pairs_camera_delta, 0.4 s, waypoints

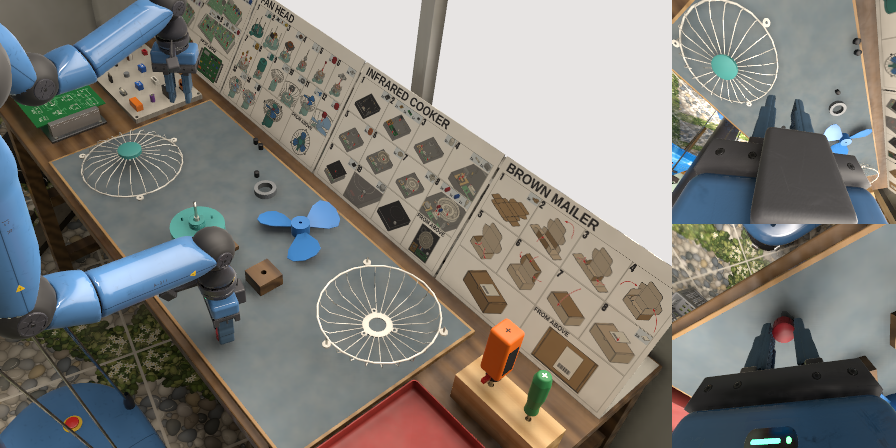R -214 201 1354, -3 72 70, -39 -65 65, 28. L -351 -291 1607, -3 72 69, 100 4 0, 24. Base. Camera 1131, 3 -72 -70

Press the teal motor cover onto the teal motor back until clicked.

R: position x=+0 y=+2 z=+2 rotation rx=+0.1 ry=+0.0 rz=+0.0 grip=-28 | L: position x=+0 y=+0 z=+0 | base forward=+0 left=+0 turn_left=+0.0
